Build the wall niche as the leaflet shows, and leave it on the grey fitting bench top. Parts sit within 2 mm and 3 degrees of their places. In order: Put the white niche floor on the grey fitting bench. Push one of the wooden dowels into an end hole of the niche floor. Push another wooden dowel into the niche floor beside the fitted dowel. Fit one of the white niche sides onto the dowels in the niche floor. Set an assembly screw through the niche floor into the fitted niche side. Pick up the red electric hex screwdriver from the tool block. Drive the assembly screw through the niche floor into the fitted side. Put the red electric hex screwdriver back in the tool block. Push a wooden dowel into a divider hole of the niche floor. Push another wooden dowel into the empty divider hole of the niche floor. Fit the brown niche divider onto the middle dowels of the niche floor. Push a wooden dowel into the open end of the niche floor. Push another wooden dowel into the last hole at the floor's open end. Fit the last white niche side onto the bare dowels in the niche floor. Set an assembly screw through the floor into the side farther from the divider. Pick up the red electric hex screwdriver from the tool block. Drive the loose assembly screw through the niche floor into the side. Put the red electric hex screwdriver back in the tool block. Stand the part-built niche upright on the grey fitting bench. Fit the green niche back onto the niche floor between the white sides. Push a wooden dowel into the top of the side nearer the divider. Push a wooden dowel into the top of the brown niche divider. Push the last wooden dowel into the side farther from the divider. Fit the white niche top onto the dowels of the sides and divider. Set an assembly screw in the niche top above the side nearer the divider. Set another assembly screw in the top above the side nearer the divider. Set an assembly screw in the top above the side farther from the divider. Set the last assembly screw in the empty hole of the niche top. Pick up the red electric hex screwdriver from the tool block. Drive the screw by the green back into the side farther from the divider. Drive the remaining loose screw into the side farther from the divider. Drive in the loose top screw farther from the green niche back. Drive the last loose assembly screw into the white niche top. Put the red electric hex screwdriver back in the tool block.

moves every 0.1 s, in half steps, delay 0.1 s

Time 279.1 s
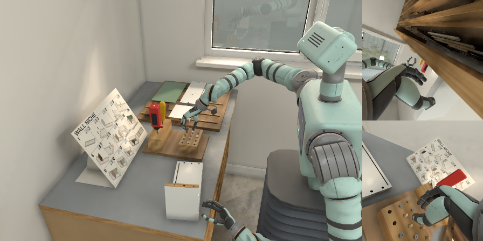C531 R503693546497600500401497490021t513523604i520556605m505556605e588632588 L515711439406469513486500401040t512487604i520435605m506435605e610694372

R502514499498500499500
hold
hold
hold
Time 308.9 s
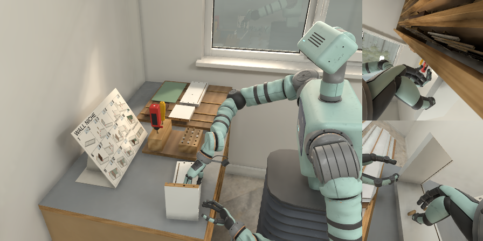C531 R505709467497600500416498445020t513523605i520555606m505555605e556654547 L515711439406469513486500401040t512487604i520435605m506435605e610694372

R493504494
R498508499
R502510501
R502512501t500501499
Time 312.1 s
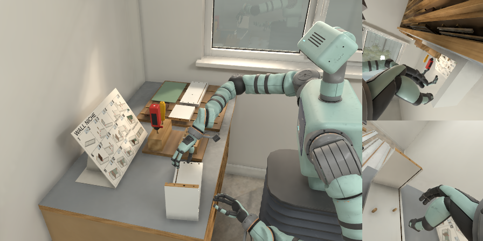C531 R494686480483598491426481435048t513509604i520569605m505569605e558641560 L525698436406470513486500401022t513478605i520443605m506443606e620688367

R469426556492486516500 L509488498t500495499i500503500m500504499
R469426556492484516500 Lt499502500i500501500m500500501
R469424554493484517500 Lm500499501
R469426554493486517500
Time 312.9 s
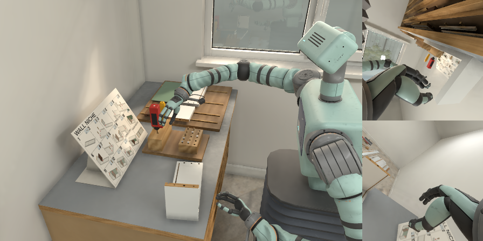C531 R478653504463589473451456425048t513509604i520570605m505570605e566629573 L527696436406469513486500401020t512477604i520445605m506445606e622687366

R469426554492486516500
R470426552493486517500
R470426552493486517500 L502496499
R470428552492486516500
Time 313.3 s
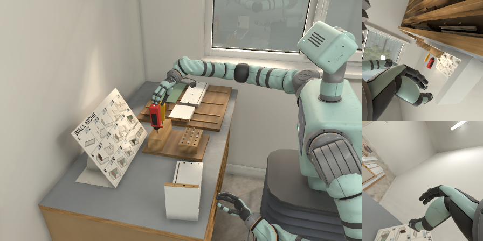C531 R470637516456581463466446423048t513509604i520570605m505570605e564631570 L527696436406469513486500401020t512477604i520445605m506445606e622687366

R473434547492488514500
R477444540495490513500e466482458
R484458529497492512500e469488459
R491474518498496506500e479488470
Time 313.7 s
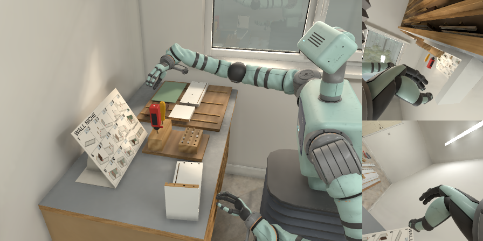C531 R464624526451574454480439424048t513509604i520570605m505570605e558627563 L527696436406469513486500401020t512477604i520445605m506445606e622687366

R496486507499500502500
hold
R504498499500500500500
R504498501
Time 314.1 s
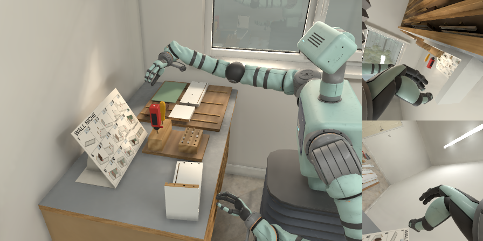C531 R463621527450573453482438424048t513509604i520570605m505570605e555626559 L527696436406469513486500401020t512477604i520445605m506445606e623687365

hold
hold
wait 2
L502498501500502500500
L498498508503504497500
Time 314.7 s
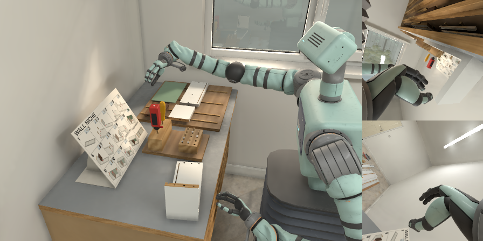C531 R463621528451573452482438424048t513509604i520570605m505570605e555625559 L527696436406469513486500401020t512477604i520445605m506445606e623687365

L491496518509506490500
L486494531515510483500
L481492542519514476500
L477490556525518467500
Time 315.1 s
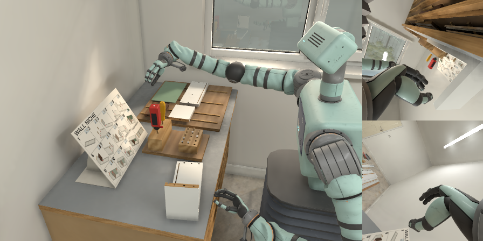C531 R463621528451573453482438424048t513509604i520570605m505570605e555625559 L525696440404475516481508402020t512477604i520445605m506445606e618689365

L476488568529524460500e429520510
L479486581529528452500e414518511
L482482591527532445500e400514511
L489480596526534439500
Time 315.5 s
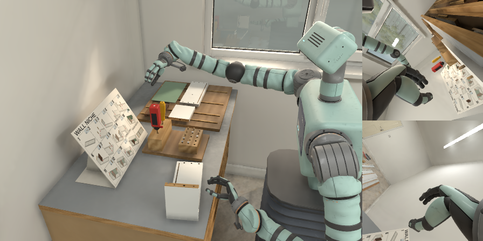C531 R463621528451573453482438424048t513509604i520570605m505570605e555625559 L519694456405500530472535411020t512477604i520445605m506445606e603693367

L499478599524536434500
L509480600517536428500
L516482595508534422500e365474525
L523484585500528419500e359458527
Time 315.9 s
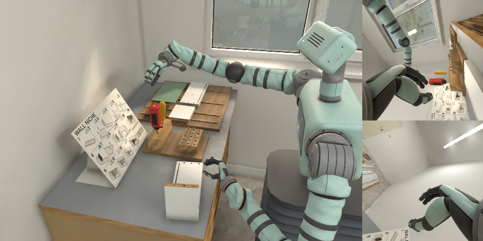C531 R463621528451573453482438424048t513509604i520570605m505570605e555625559 L518692479425536556476564427020t512477604i520445605m506445606e578694372

L524486573492522419500e361444532
L524490558483512421500e369430536
L520492542474502425500e374416539
L510494525470490432500e384404540
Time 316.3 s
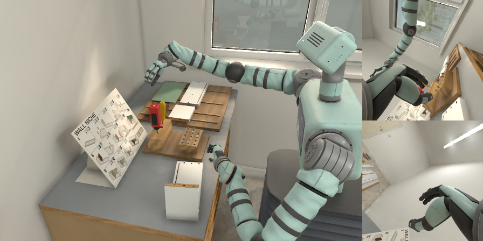C531 R463621528451573453482438424048t513509604i520570605m505570605e555625559 L525691496469572562506566425020t512477604i520445605m506445606e550683379

L497494510466476439500e397396539
L484490498466464448500e411388541
L470484488469454459500e426384538
L458476479473448468500e441382536
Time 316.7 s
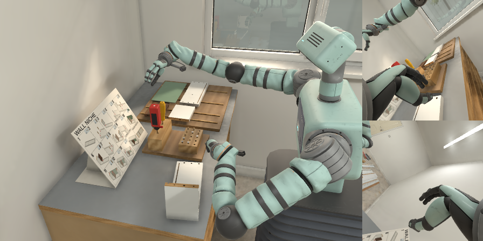C531 R463622528451573452482438424048t513509604i520570605m505570605e555626559 L525691498500592539545535418020t512477604i520445605m506444606e527661388

L449468472479442478500e455384531
L444460469485440488500e467388531
L441454466489440495500e479396525
L443448466495442503500e488406524
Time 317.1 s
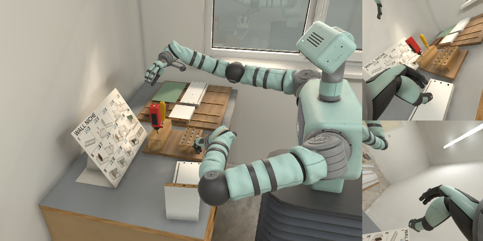C531 R463621528451573452482438424048t513509604i520570605m505570605e555626559 L514686492503597525580513442020t512477604i520445605m506444606e517636394

L447444467500448508500e495414519
L454446469502454509500e499426518
L462450473504460509500e502442515
L471456478506468510500e504454509
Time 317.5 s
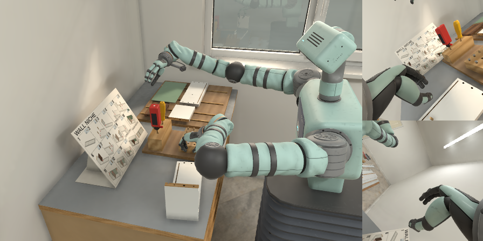C531 R463621528451573452482438424048t513509604i520570605m505570605e555626559 L501675484490597522596515478020t512477604i520445605m506444606e515617398

L479464484504478509500e504468509
L488476491502486507500e502480507
L495488495
hold
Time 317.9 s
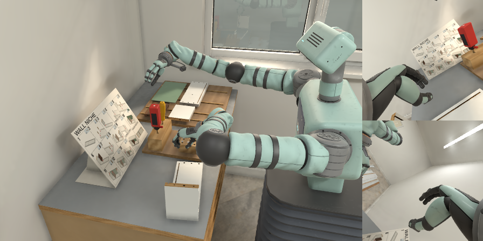C531 R463621528451573452482438424048t513509604i520570605m505570605e555626559 L495667481479595523598522497020t512477604i520445605m506444606e516609399

L502498499
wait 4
L504498499
hold
hold
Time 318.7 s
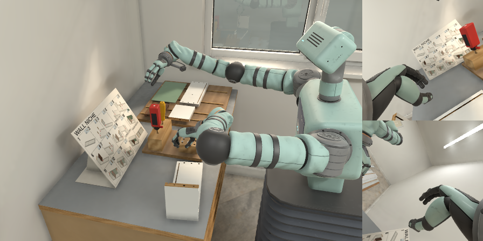C531 R463621528451573452482438424048t513509604i520570605m505570605e555626559 L495667481479595523597522497020t512477604i520445605m506444606e516608399

hold
R503502497 L502502499e497516497
R501516498e488528489 L502514499e491544494
R501532498e485554488 L501530498e487570493
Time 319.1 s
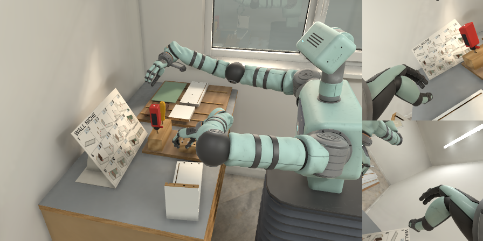C531 R463622528451573453482438424048t513509604i520570605m505570605e555626559 L495668481479595523598522497020t512477604i520445605m506444606e516610399

R499544498e486566492 L499544498501500498500e485586494
R498550499e486570496 L500550500e485588496
R502546501501500498500e487566501 L502546501500500500500e484580498
R504536499e488560505 L502536499e485570500
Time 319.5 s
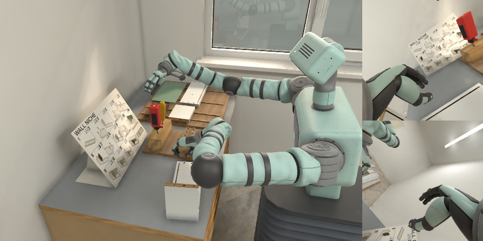C531 R462634528451573453481438424048t513509604i520570605m505570605e552641558 L495679481480595523598521497020t512477604i520445605m506444606e513627398

R505536497e488562505 L502536499e485570500
R505536497e488562505 L504538499e485570500
R505534497e488560505 L502536499e485568502
R505532497499500502500e488558507 L502534499e485566502
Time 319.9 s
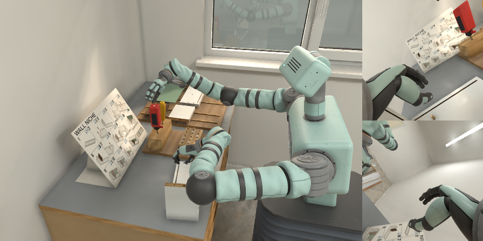C531 R462643528451573453481438424048t513509604i520570605m505570605e550655560 L495688481480595523598521497020t512477604i520445605m506444606e509642397

R504522499e488552507 L504524499e484560504
R507506498e486536505 L504510499e487546503
R507494496 L504496499499500502500e493524502
hold
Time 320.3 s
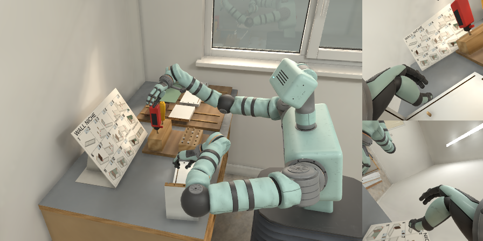C531 R463648528451573453481438424048t513509604i520570605m505570605e548667562 L495693481480595522598521497020t512477604i520445605m506444606e506655398

R507496498499500502500 L505496497
hold
hold
B500498500
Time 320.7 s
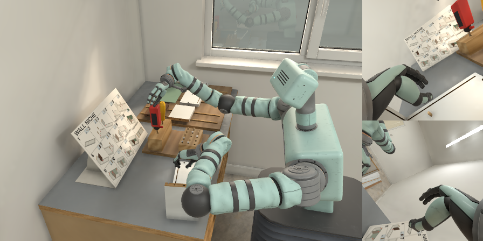C531 R463647528450573453482438424048t513509604i520570605m505570605e548667563 L495692480479595522598522497020t512477604i520445605m506444606e506655398

B502493500
B504486500
B505477500
B507469500
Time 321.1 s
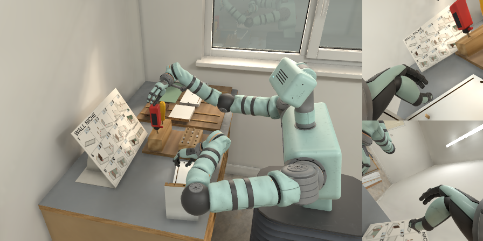C531 R463647531450573453481438424048t513509604i520570605m505570605e548667566 L495693484480595523598522497020t512477604i520445605m506444606e506655401

B509462500
B510455500
B511449500
B513444500
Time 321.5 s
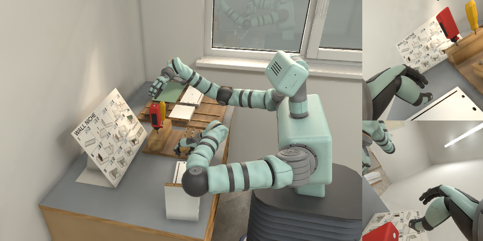C531 R463647550450573453481438424048t513509604i520570605m505570605e549667583 L495693503480595523598522497020t512477604i520445605m506444606e506655418

B514440500
B514437499
B515435499
B515434500
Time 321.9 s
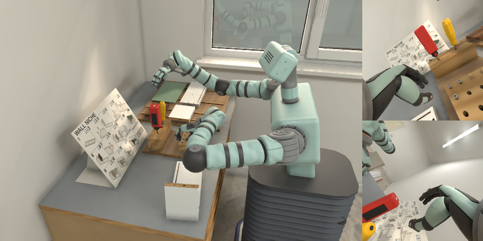C531 R464647579450573453481438424048t513509604i520570605m505570605e549667610 L496693532480595522598522497020t512477604i520445605m506444606e507655445

B515433500
B515434500
B515436500
B514438500
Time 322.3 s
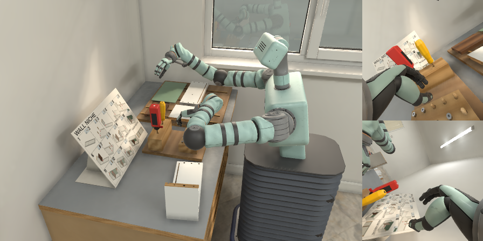C531 R465647609450573453481438424048t513509604i520570605m505570605e550667640 L497693562480595522598522497020t512477604i520445605m506444606e508655476

B513442499
B512447499
B511453500
L502498494502500501500 B510459500
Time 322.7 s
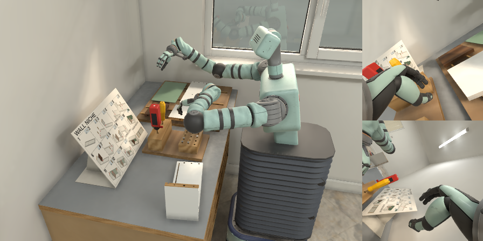C531 R466647636450573453481437424048t513509604i520570605m505570605e551667667 L497693589480595522598522497020t512477604i520445605m506444606e508655503

L502498494 B508466500
B506474500
B504482500
B502489500
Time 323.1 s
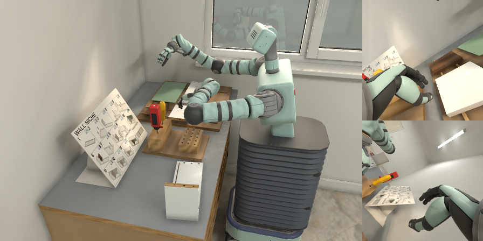C531 R466647650450573452481437424048t513509604i520570605m505570605e551667683 L498693603479595523598522497020t512477604i520445605m506444606e509656518

hold
hold
hold
hold
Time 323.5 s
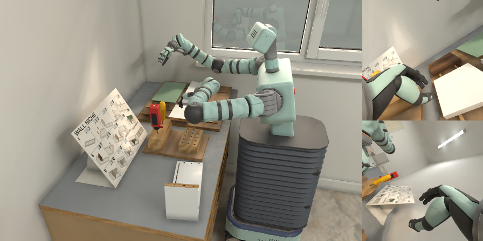C531 R466647651450573453481438424048t513509604i520570605m505570605e551667686 L498693604479595523598522497020t512477604i520445605m506444606e509656521

hold
hold
hold
hold
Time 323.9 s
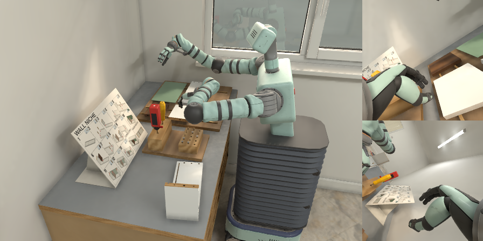C531 R466647652450573453481438424048t513509604i520570605m505570605e551667686 L498693604479595523598522497020t512477604i520445605m506444606e509656522

R502518499 L482500504
R501544498 L458502512
R498570499 L437504519
R498588501501500498500 L422506523
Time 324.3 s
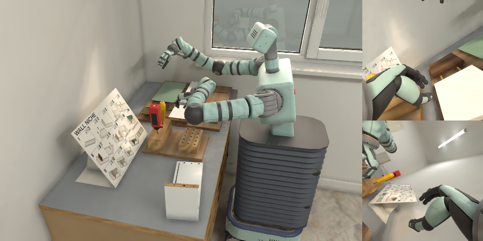C531 R466654651450572453481438424048t513509604i520570605m505570605e552671686 L491694606480595523598522497020t512477604i520445605m506444606e509657522

R498596501 L411510524
R498600499501500498500 L407510525
R498602499 L405508525e498504531
R498600501501498498500 L407506525e498500539
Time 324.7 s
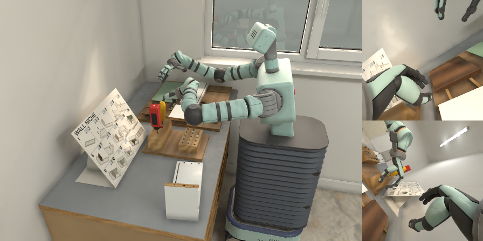C531 R465677652451573453480438424048t513509604i520570605m505570605e555682684 L471697612480595522598521497020t512477604i520445605m506444606e509660525

R499592502 L415506523e499504541
R500580500502500499500 L427506520
R501558498 L447502513
R502534499 L467500508501498502500
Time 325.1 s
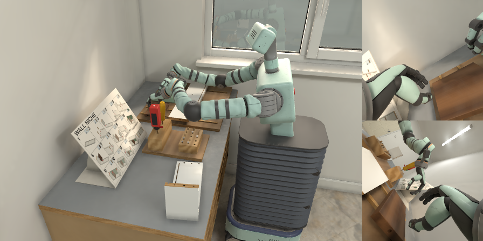C531 R464697652452574453481438424048t513509604i520570605m505570605e557690680 L453699617480595523598521497020t512477604i520445605m506444606e509660534

R502514499 L485498502
L498496499
hold
hold
hold
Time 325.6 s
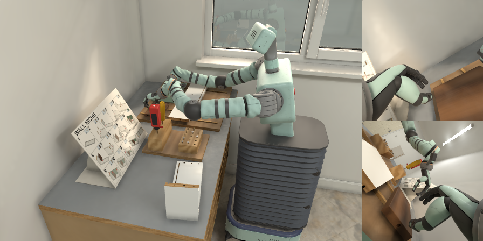C531 R464700652452574453480439424048t513509604i520570605m505570605e558691679 L449699618479595523598522498020t512477604i520445605m506444606e509660537

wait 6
R503496497
hold
R505496497
hold
R502496499
R502498499 L502500499
